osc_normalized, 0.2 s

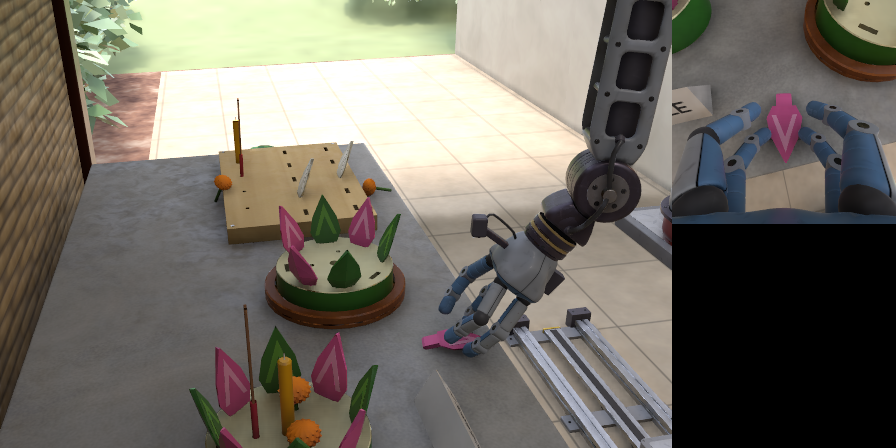R 744 124 850, 60 -13 -79, -21 -98 0, 50, tips 18 -33 146, 18 33 146, -18 26 151, -18 -24 151. Base. Camera 1043 887 1379, -16 -89 -43, -98 18 -2

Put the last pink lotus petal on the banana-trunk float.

[-0.008, 0.001, 0.060, 0.008, 0.002, -0.007, 0.21, 0.000, 0.000, 0.000, 0.000, 0.000, 0.000, 0.000, 0.000, 0.000, 0.000, 0.000, 0.000, 0.000, 0.000, 0.000]
